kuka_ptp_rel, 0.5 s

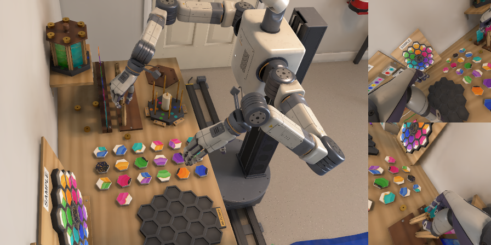R joints 92 9 -89 77 68 -63 43, 631 94 133, 0 0 -100, 86 51 0, 11, tips 15 28 124, 16 66 124, 7 43 74, -10 40 66, -21 39 59. L joints 88 93 -52 105 92 -88 13, 429 499 308, 0 0 -100, -100 0 0, 96, tips 15 12 123, 21 -106 124, 4 -106 125, -13 -107 122, -28 -104 102. Torso joints 626. Base. Camera 732 1134 1197, -22 -64 -74, -97 21 11

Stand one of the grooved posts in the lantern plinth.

R: PTP_REL {A1 0.57, A2 -0.05, A3 -1.67, A4 -0.05, A5 0.63, A6 1.30, A7 0.61}
R: GRIP(13.8)
R: SET_thumb({thumb_x 0.3, thumb_y 0.3, thumb_z -0.2})
R: SET_index({index_x 0.0, index_y 0.7, index_z 0.4})
R: SET_middle({middle_x -0.9, middle_y 0.1, middle_z -0.2})
R: SET_ring({ring_x 0.0, ring_y 0.0, ring_z 1.2})
R: SET_little({little_x 1.2, little_y -0.1, little_z -0.4})
L: PTP_REL {A1 0.25, A2 -0.39, A3 0.31, A4 -0.31, A5 -0.09, A6 -0.62, A7 0.00}
SET_torso({t1 -2.8})
